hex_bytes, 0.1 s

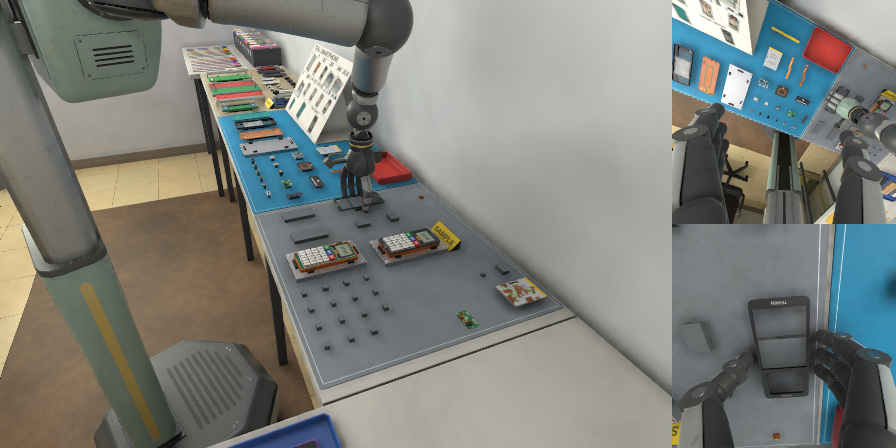R 62 537 920, 0 100 1, -35 -1 94, 72, tips 0 -46 145, 23 44 147, 0 44 147, -23 43 147. L -58 127 1158, 0 100 0, 65 0 -76, 126, tips 0 76 145, 23 -74 147, 0 -74 147, -23 -74 147. Base. Camera 557, 0 56 83, 100 0 0

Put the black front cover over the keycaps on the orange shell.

80080080080080080076A80082A8018007D58008007D38008007D5800800800800800800800000800800800800800800800800800800800800800800800
